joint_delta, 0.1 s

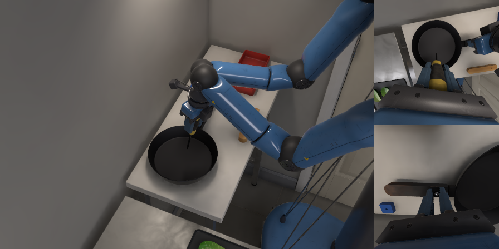R joints -6 17 82 0 -99 9, 540 -169 64, 0 0 -100, 5 100 0, 18. L joints -24 25 98 0 -114 167, 548 8 222, 15 -7 -99, -60 -80 -3, 30. Torso joints 845. Camera 429 885 1279, 10 -64 -77, -99 -13 -2

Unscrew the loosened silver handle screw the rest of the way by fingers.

R500501500499499790500 L500500500500500500490
